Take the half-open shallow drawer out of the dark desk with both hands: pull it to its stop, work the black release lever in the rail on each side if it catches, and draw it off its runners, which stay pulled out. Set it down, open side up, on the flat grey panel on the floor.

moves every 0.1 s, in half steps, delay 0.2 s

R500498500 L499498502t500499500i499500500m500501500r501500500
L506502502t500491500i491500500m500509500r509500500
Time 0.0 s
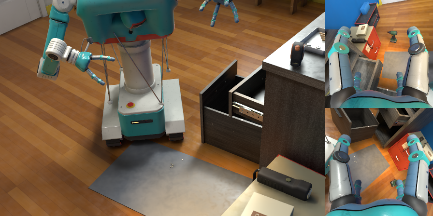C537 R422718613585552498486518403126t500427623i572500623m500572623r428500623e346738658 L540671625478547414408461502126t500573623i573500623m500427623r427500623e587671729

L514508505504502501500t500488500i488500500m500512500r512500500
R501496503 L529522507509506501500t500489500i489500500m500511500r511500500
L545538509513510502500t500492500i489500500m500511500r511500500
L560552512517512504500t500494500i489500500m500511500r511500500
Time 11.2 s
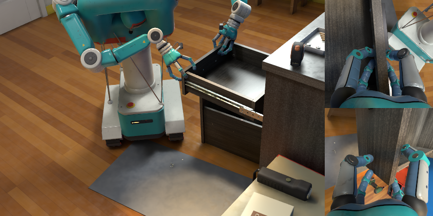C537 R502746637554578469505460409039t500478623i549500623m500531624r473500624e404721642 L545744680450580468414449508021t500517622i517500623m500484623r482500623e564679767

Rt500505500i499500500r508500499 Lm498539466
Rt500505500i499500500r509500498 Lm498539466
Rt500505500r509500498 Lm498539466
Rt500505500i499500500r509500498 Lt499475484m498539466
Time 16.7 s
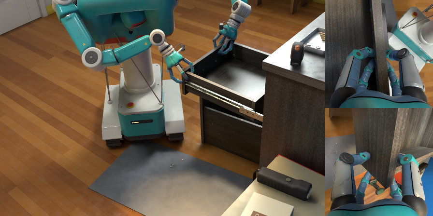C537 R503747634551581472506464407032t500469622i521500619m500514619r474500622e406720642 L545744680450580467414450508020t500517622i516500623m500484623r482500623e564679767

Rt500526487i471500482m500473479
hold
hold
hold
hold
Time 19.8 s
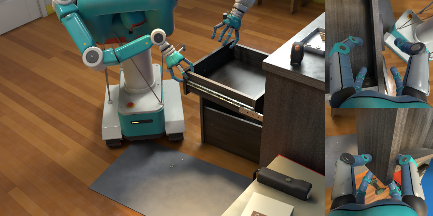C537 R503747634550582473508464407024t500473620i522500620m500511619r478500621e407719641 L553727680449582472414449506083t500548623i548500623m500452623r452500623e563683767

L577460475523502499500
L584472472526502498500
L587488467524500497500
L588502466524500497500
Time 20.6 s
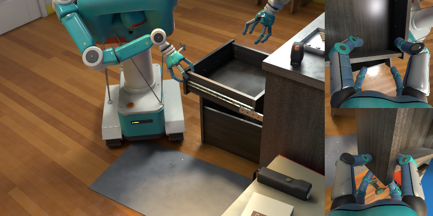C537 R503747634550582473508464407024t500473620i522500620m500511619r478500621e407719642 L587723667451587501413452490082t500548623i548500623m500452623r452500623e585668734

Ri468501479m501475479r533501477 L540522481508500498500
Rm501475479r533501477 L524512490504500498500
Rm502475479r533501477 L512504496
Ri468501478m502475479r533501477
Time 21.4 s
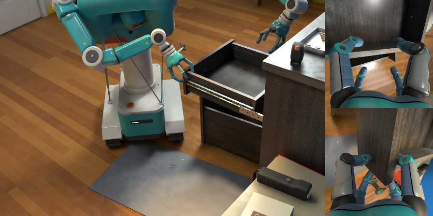C537 R503747634550582473508464407024t500473620i522500620m500511619r478500621e407719642 L597729662452588508412454487082t500548623i548500623m500452623r452500623e589666721

Ri468501478m502475479r533501477 L498494503
Ri468501478m502475479r533501477
Ri468501478m502475479r533501477
Ri468501478m502475480r533501478
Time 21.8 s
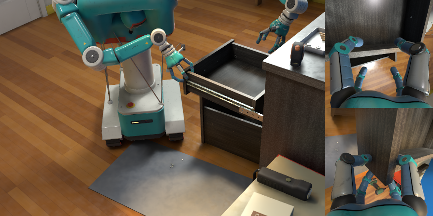C537 R503747634550582473508464407024t500473620i522500620m500511619r478500621e407719642 L597729662453588508412454487082t500548623i548500623m500452623r452500623e589666721

Ri468501478m502475480r533501478
Ri468501478m502475480r533501478
Ri468501477m502475479r533501477 L501502503t500495500i495500500m500505500r505500500
Ri468501477m503475479r533501477 L501510503
Ri468501477m503475479r533501477 L501524503498502499500i495500500m500505500r505500500
Ri468501477m503475479r533501477 L502542501t500495500i495500500m500505500r505500500e502502487
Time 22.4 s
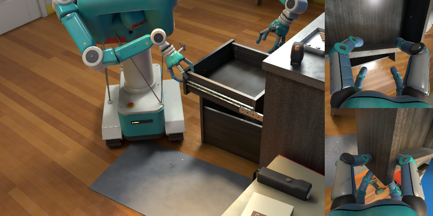C537 R503747634550582473508464407024t500473620i522500620m500511619r478500622e407719642 L597730662453588508412454486076t500544623i545500623m500455623r455500623e589666721

Ri468501477m503475479r533501477 L502550501499502497500t500495500i495500500m500505500r505500500e502500482
Ri468501477m503475479r533501477 L499548502t500495500i495500500m500505500r505500500
Rt500521491i468501477m503475479r533501478 L495544504498502499500t500495500i495500500m500505500r505500500
Ri468501477m503475479r532501478 L493540503t500494500i495500500m500505500r505500500
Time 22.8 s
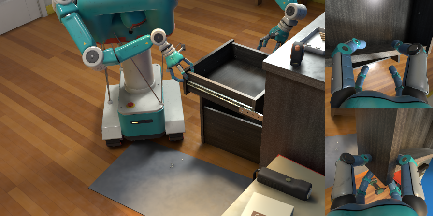C537 R503747634550582473508464407024t500473620i522500620m500511619r478500622e407719642 L597739662454588509412455488067t500540623i540500623m500459623r460500623e589667718

Ri468501477m503475479r532501478 L494530501t500494500i495500500m500505500r505500500
Ri468501477m503475479r532501478 L497518501t500494500i495500500m500505500r505500500
Ri468501477m503475479r532501478 L498508503t500494500i495500500m500506500r505500500
Ri468501477m503475479r532501478 Lt500494500i495500500m500506500r505500500
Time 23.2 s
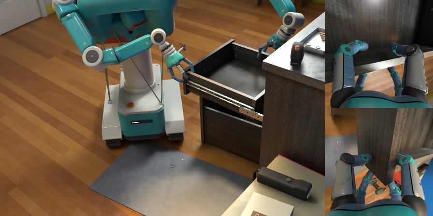C537 R503747634550582473508464407024t500473621i522500620m500511619r478500622e407719642 L596748662454588509412455489055t500533624i535500623m500465623r465500623e589670716

Ri468501477m503475479r532501478 L499498502t500494500i495500500m500506500r505500500
Ri468501477m503475479r532501478 Lt500494500i495500500m500506500r505500500
Ri468501477m503475479r532501478 Lt500494500i495500500m500501500r501500500
Ri468501477m503475479r532501478 Lt500494500i495500500
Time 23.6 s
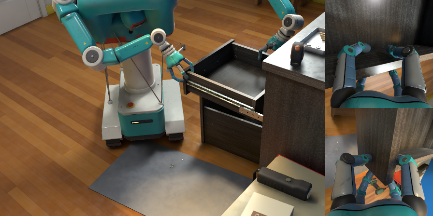C537 R503747634550582473508464407024t500473621i522500620m500511619r478500622e407719642 L596749663454588509411455489041t500525624i529500623m500470624r470500623e589671716

Ri468501477m503475479r532501479 Lt500494500i495500500r499500500
Ri467501477m503475479r532501479 Lt500494500i495500500m500500499
Ri467501476m503475479r532501478 Lt500494500i495500500
Ri467501476m503475479r532501478 Lt500499500i495500500
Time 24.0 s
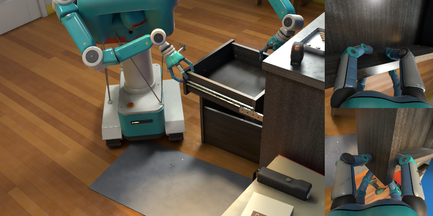C537 R503747634550582473508464407024t500473621i522500620m500511619r478500622e407719642 L596749663454588509411455489036t500518624i524500623m500469624r469500623e589671716

Ri467501476m503475479r532502479 Li495500500
Ri467501476m503475479r532502479 Lt500501499i495500500
R495490504i467501476m503475479r532502479 L497494505i495500500
R489490509i467501476m503475479r532502479 L492492509
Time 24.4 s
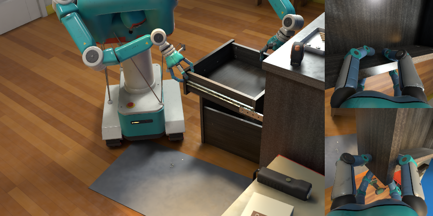C537 R503747634550582473508464407024t500473621i522500620m500511619r478500622e407719642 L596749663454588509411455489036t500518624i519500623m500469623r469500624e589671716

R480488518t500520491i467501476m504475479r532502479 L480490518t500487494i484500492m500517494r517500494
R469488527i467501476m504475479r532502479 L469488527501500503500t500479488i473500482m500529487r530500486
R458488537i467501476m504475479r531502479 L460486538t500478487i472500479m500532484r530500484
R449490543i467501476m504475479r531502479 L454486543t500478486i470500477m500535482r523500487
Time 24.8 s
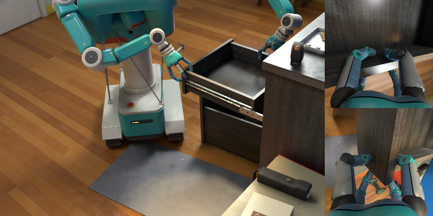C537 R501747637550582473508464407024t500473621i522500620m500511619r478500622e404721642 L593748665454588509412455489032t500515623i515500623m500470623r476500621e589669721

R449490543496502492500i467501475m504475478r531502479 L454480543498500499500t500476484i468500474m500536480r526500484
R451486540i467501475m504475478r531502479e462522503 L459482540t500474481i465500470m500539476r530500480
R461486532i467501476m504475479r531502480e468516500 L467484531
R474492521i467501476m504475479r530502480e476514503 L479488520m500538477
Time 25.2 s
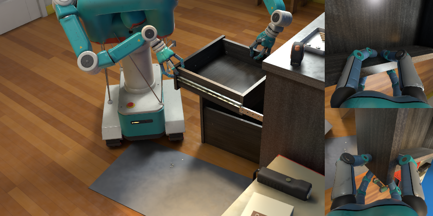C537 R491746646550582473508465407024t500473621i522500620m500511619r478500621e398726643 L583747674454588509411455488029t500514622i514500622m500472622r479500620e586668732

R483494510i467501476m504475479r530502480e482512502 L490490510496500502500e494512520
Ri467501475m504475478r530502480e486508500
R496492499496502492500i467501475m504475478r530502480 L502490501
Ri467501475m504475478r530502480
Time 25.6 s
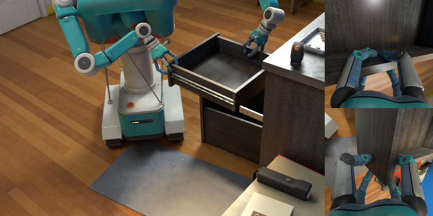C537 R486746650550582473508465407024t500473621i522500620m500511619r478500621e396727643 L579747678454588509411455488028t500514622i514500622m500472621r480500620e584668737

Ri467501475m504475478r530502480
R492494497i467501475m504475479r530502481 L499490497m501537478
R487496494i467501475m504475479r530502481 L493492493
R477502484i467501475m504475479r530502481 L482496483m501537478
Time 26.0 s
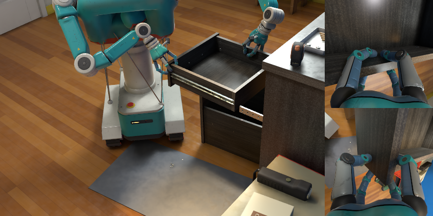C537 R486746650550582473508465407024t500473621i522500620m500511619r478500621e395727643 L578747678454588509411455488028t500514622i514500622m500472621r480500620e584668737

R464506475497504491500t501520492i467501475m504475479r530502481 L470500473497502501500m501537478
R449512465i467501475m504475479r530502481 L455504462m502537478
R437518455497504491500i467501475m504475479r530502481e410510490 L443508452498502499500m502537478
R429522447i467501475m504475479r530502481e399506492 L436512445m502537478
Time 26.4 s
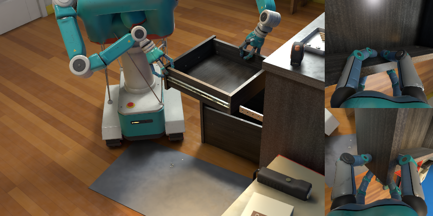C537 R477750644551582473507465406024t500473621i522500620m500510619r478500621e387729641 L570750671455589510411456489028t500514622i514500622m500472621r480500620e586669732

R427524441497504491500i467501474m504475478r530502481e396504497 L432516440499502502500m502537478
R433524442i467501474m505475478r529502481e404500503 L437514443m502537478
R446518449i467501474m505475478r529502481e420498504 L447510450499500502500m502537478
R453514456497502491500i467501474m505475478r529502481e433496506 L456508458m502537478
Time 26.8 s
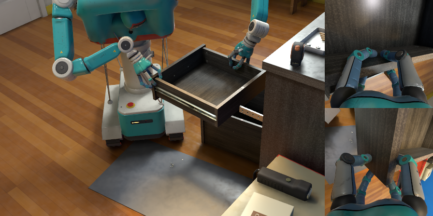C537 R465756633551582474506466406024t500473621i522500620m500511619r478500621e368728639 L557755660455589511411457489028t500514622i514500622m500472621r480500620e589667715

R454516454i467501474m505475478r529502481e437496508 L458510459499500502500t501474481m502537478e503542463
R453518449497502493500i467501474m505475478r529502481e437492508 L455514452t501474481m502537478e503586481
R450520442497502493500t501520492i467501474m505475478r529502482e438488509 L450518449499500502500t501474481m502537478e497598476
R446526437498502492500t501520492i467501474m505475478r529502482e438484509 L445522446t501474481i466499471m503537478r530499480e490594462
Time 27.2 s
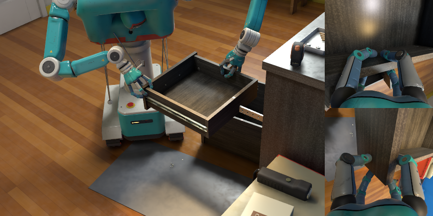C537 R454762622552582475507467406024t500473621i522500620m500510619r478500621e356726639 L547760650456589512410457487028t500514622i514500622m500472621r480500620e590676705

R442532432498500492500t501520492i467501474m505475478r529502482e442482507 L441526441501498503500t501474481i466499471m503537478r530499480e482592452
R443534427498500492500t501520492i467501474m505475478r529502482e451482505 L439532440t501474481i466499471m503537478r530499480e475588447
R445536429499500494500t501520492i467501474m505475478r529502482e462482503 L440536442499498504500t501474481i466499471m503537478r530499480e469580445
R448540434499500494500t501520492i466501474m505475478r529502482e472486503 L444540447499498504500t501474481i466499471m503537478r530499480
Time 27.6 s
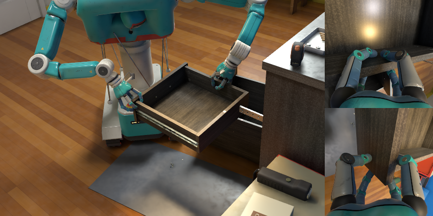C537 R442771608552583479509470405024t500473621i522500620m500510619r478500621e345721638 L534769638456589513411458484028t500514622i514500622m500472621r480500620e586696695

R452544436497500493500t501520492i467501474m505475478r529502482e481490504 L444544450498498503500t501474481i466499471m503537478r530499480
R452548439497500493500t501520492i466501474m505475478r528502482e488496504 L447548454498498503500t501474481i466499471m503537479r530499480
R454550442496500492500t501520492i467501473m505475478r528502482e496500502 L449552458497496505500t501474481i466499471m503537479r530499480
R458554452494502491500t501520492i466501473m505475478r528502482e502508504 L451558465t501474481i466499471m503537479r529499480
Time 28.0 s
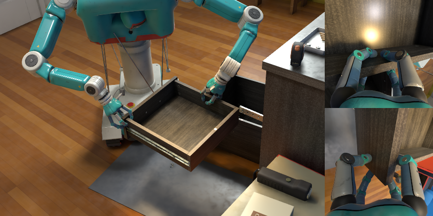C537 R431783594552584482513471405024t500473621i522500620m500510619r478500621e342717637 L523782627454588514412457480028t500514622i514500622m500472621r480500620e577712684

R462554457494502491500t501520492i466501473m505475478r528502482e508514506 L455560470493498503500t501474480m503537478r529499479
R465552466494504491500t501520492i466501473m505475478r528502482e513522506 L460560477493498503500t501474480m503537478r529499479
R470550473494504491500t501520492i466501473m505475478r528502483e515526510 L464558485493498503500t501474480i466499470m504537478r529499479
R475546480494504491500t501520492i466501473m505475478r528502483 L470552491492498504500t501474481i466499471m504537479r529499480
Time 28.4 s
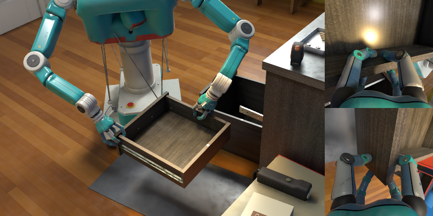C537 R424796587552583482515470406024t500473621i522500620m500510619r478500621e345718636 L515796622453588512413456478028t500514622i514500622m500472621r480500620e567723677

R478542485491504492500t501520492i466501473m505475478r528502483 L475548495t501474481i466499471m504537479r529499480
R482534490t501520492i466501473m505475478r528502483 L479538498493500503500t501474480i465499470m504537478r529499479
R486524493494506491500t501520492i466501473m506475478r528502483 L482528498493500503500t501474480i466499470m504537478r529499479
R491512496t501520492i466501473m506475478r528502483 L488516499t501474480i466499470m504537478r529499479
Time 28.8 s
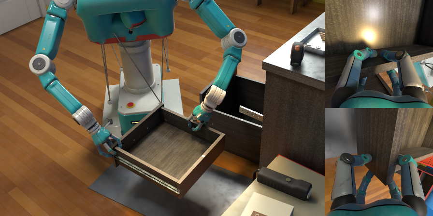C537 R418809583552583480517468407024t500473621i522500620m500510619r478500622e350723638 L509810620452588509413455478028t500514622i514500622m500472621r480500620e559730676

R495504497t501520492i466501473m506475478r528502483 L493506500t501474481i465499471m504537479r529499480
R499496497497506491500t501520492i466501473m506475478r527502483 L498498499t501474481i465499471m504537479r529499480
Rt501520492i466501473m506475478r527502483 L500492500t501474480i465499470m504537478r529499479
Rt501520492i466501472m506475478r527502483 Lt501474480i465499470m504537478r529499479
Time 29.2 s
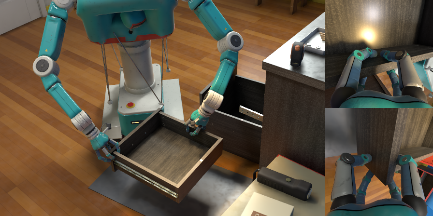C537 R417811583552583480517467407024t500473621i522500620m500510619r478500622e352725639 L507813620452588508414455478028t500514622i514500622m500472621r480500620e556732675

R502488501t501520492i466501472m506475478r527502483 Lt501474480i465499470m504537478r529499479
R502490501t501520492i466501472m506475478r527502483 Lt501474480i465499470m504537478r529499479
R501500503t501520492i466501472m506475478r527502483e492524516 L501498503t501474481i465499470m504537479r529499480e511504502
R501518506t501519492i466501472m506475478r527502483e490554525 L501516506t501474481i465499470m504537479r529499480e517514497
R500536507500506490500t501519492i466501472m506475478r527502483e493576532 L500534507498502503500t501474481i465499470m504537479r529499480e517526492
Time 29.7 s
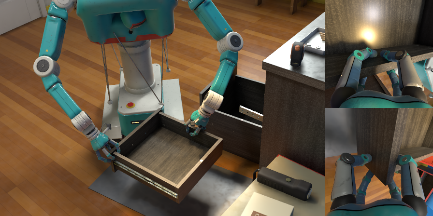C537 R417813583552583480517467407024t500473621i522500620m500510619r478500622e352726640 L507815620452588508414455478028t500514622i514500622m500472621r480500620e556732675

R502544504t501519492i466501472m506475478r527502483e501582530 L499542504t501474481i465499470m504537479r529499480e514534490
R502538501t501519493i466501472m506475478r527502484e498574525 L502536501t501474481i465499470m504537479r529499480e513534492
R502528501t501519493i466501472m506475478r527502484e494566520 L503528499t501474481i465499470m505537479r529499480e516532494
R502520497t501519493i466501472m506475478r527502484e490560518 L501524498t501474481i465499470m505537479r529499480e518530495
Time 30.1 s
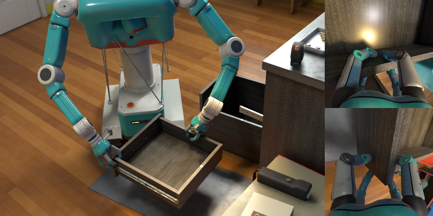C537 R417825584552583481517468407024t500473621i522500620m500510619r478500622e353742644 L507826621452587509414455477028t500514622i514500622m500472622r480500620e558739672

R502520497t501519493i466501472m506475478r527502484e492560519 L501522498t501474481i465499470m505537479r529499480e519530494
R501514496t501519493i466501472m506475478r526502484e489562519 L501516496t501474481i465499470m505537479r529499480e522526493
R502498494494506491500t501519493i466501472m506475478r526502484e487554520 L502502494t501474481i465499470m505537479r529499480e526518494
R502486494t501519493i466501472m506475478r526502484e496532517 L502490494493502503500t501474481i465499470m505537479r529499480e518506498
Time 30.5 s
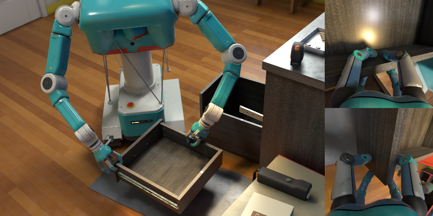C537 R417831584552583481517468407024t500473621i522500620m500510619r478500622e352754647 L507832621452587509414455477028t500514622i514500622m500472622r480500620e561746670

R502482494t501519493i466501472m506475478r526502484e502512511 Lt501474481i465499470m505537479r529499480e508498503
Rt501519493i466501472m506475478r526502485e500506507 Lt501474481i465499470m505537479r529499480
Rt501519493i466501472m507475478r526502485 Lt501474481i465499470m505537479r528499480
Rt501519493i466501472m507475478r526502485 Lt501474481i465499470m505537479r528499480
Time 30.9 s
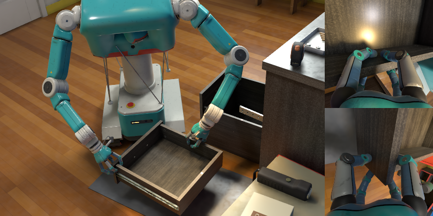C537 R417831583552583480517467407024t500473621i522500620m500510619r478500622e352757648 L507832620452587507414455478028t500514622i514500622m500472622r480500620e563747669

R502492501t501519493i466501472m507475478r526502485 L501494503t501474480i465499469m505537478r528499480
R502498501t501519493i466501472m507475478r526502485 L502500504t501474480i465499469m505537478r528499480
R504512501t501519493i466501471m507475478r526502485 L503514507496500502500t501474480i465499469m505537478r528499480
R506524499497504491500t501519493i466501471m507475478r526502485 L502528511496498502500t501474480i465499469m505537478r528499480
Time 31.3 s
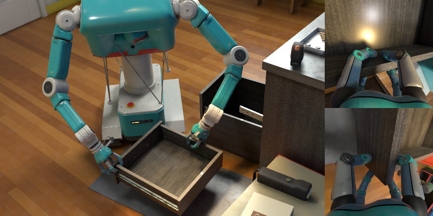C537 R417832583552583480517467407024t500473621i522500620m500510619r478500622e352757648 L507833620452587507414455478028t500514622i514500622m500472622r480500620e562747670

R507536500497502491500t501519493i466501471m507475478r526502485 L503540514t501474481i465499469m505537479r528499480
R507542500496502492500t501519493i466501471m507475478r526502485 L503546514495498504500t501474481i465499469m505537479r528498480
R508536498t501519493i466501471m507475478r525502485 L503542514t501474481i465499469m505537479r528498480
R507526500498504492500t501519493i466501471m507475478r525502485 L502532511496498502500t501474480i465499469m506537478r528498480
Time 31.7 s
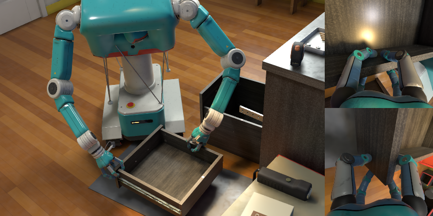C537 R418841583552583481520467408024t500473621i522500620m500510619r478500622e360758646 L508843622451587506414454476028t500514622i514500622m500472622r480500620e558752671

R506512499497504491500t501519493i466501471m507475478r525502485 L502518508t501474480i465499469m506537478r528498480
R504502501497504491500t501519493i466501471m507475478r525502485 L502506508t502474481i464499469m506537479r528498481
R503496499t501519493i466501471m507475478r525501485 L501498506496500502500t502474481i464499469m506537479r528498481
R503492499497506493500t501519493i466501471m507475478r525501486 L502496504498500503500t502474481i464499469m506537479r528498481
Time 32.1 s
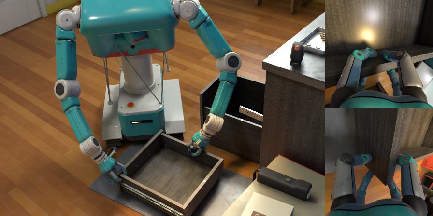C537 R419847583552583482521467408024t500473621i522500620m500510619r478500622e367758645 L508849624451587505415454475028t500514622i514500622m500472622r480500620e554755671

R501492498t501519493i466501471m507475478r525501486 L502496501t502474481i465499469m506537479r528498480
R501496498t501519493i466501471m507475478r525501486 L502498501t502474481i465498470m506537479r528498481
R498498499497504493500t501519494i466501471m507475478r525501486 L502500501498500503500t502474481i465498469m506537479r528498481
R500496500499504494500t501519494i466501471m507475478r525501486 Lt502474481i464498469m506537479r528498481
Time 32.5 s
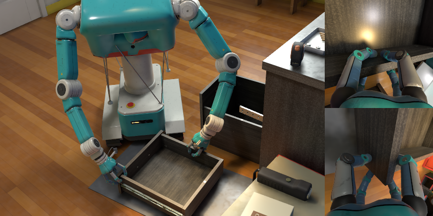C537 R420849583552584482522467408024t500473621i522500620m500510619r478500622e369758644 L508851624451587505415454474028t500514622i514500622m500472622r480500620e553755671

R498492499t501519493i466501471m507475478r525501486 L502494501t502474481i465498470m506537479r528498481
R498490499t501519493i466501471m507475478r525501486 Lt502474481i465498471m506537479r528498481
R498490499497506493500t501519493i466501471m507475478r525502486 Lt502474481i465498471m506537479r528498481
Rt501519493i466501471m508475478r525502486 Lt502474481i465498470m506537479r528498481
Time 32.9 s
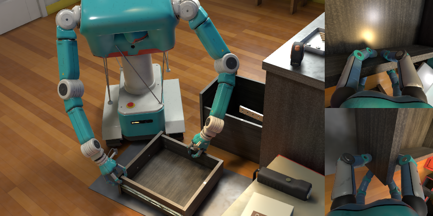C537 R419850583551584483522468408024t500473621i522500620m500510619r478500622e371757643 L508852624450587506416453473028t500514622i514500622m500472622r480500620e552756671

Rt501519493i466501471m508475478r524502486 Lt502474481i464498468m506537479r528498481
Rt501519493i466501471m508475478r524502486 Lt502474481i464498469m506537479r528498481
Rt501519493i466501471m508475478r524502486 Lt502474481i464498469m506537479r528498481
R497490501t501519493i466501471m508475478r524502486 L502492501t502474481i465498470m506537479r528498481
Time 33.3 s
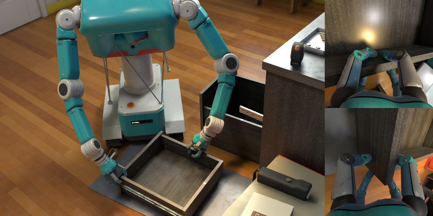C537 R419850583551585483522468408024t500473621i522500620m500511619r478500622e371757643 L508852624450587506416453473028t500514622i514500622m500472622r480500620e552756671

R495494504t501519493i466501471m508475478r524502486 L502494501498502503500t502474481i465498470m507537479r528498481
R494496505497508493500t501519493i466501471m508475478r524502486 L501496498498504503500t502474481i465498470m507537479r528498481
R494496508t501519493i466501471m508475478r524502486 L501496498t502474481i465498470m507537479r527498481
R494496508496508492500t501519493i466501471m508475478r524502486 L501496498496504502500t502474481i465498469m507537479r527498481
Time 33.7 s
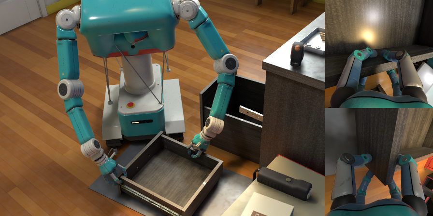C537 R419851584550585483521469407024t500473621i522500620m500511619r478500622e370758644 L508853624450586507416453474028t500514622i514500622m500472622r480500620e551757670

R494498508496508492500t501519493i466501471m508475478r524502486 L501496498496504502500t502474481i465498470m507537479r527498481
R495496504496508492500t501519493i466501471m508475478r524502486 L501496498t502474481i465498469m507537479r527498481
R496496502t501519493i466501471m508475478r524502486 L500498500t502474481i465498470m507537479r527498481
R498500503t501519493i466501471m508475478r524502486 L502498501t502474481i465498470m507537479r527498481
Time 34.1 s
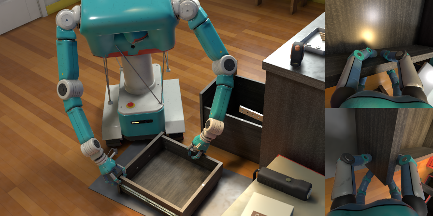C537 R418852585550584481519468407024t500473621i522500620m500511619r478500622e369759645 L507854624450586507415453476028t500514622i514500622m500472622r480500620e549757669

R499490502498502496500t501519493i466501471m508475478r524502486 L502492501500500500500t502474481i465498470m507537479r527498481
R499490502499504494500t501519493i466501471m508475478r524502486 Lt502474481i465498470m507537479r527498481
Rt501519493i466501471m509476479r524502486 L502492501496502502500t502474481i466498472m507537479r527498481
Rt501519493i466501471m509475478r524502487 Lt502475481i466498472m507537479r527498481
